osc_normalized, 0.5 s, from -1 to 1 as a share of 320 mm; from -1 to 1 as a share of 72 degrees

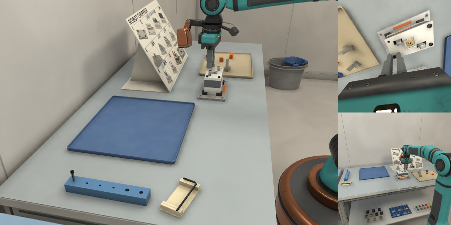R 611 133 89, 0 -1 -100, -10 100 -1, 12. Camera 254 1189 495, 39 -78 -48, -90 -44 -2

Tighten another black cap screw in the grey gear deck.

[-0.001, -0.001, -0.001, -0.005, 0.007, 0.809, 0.78]
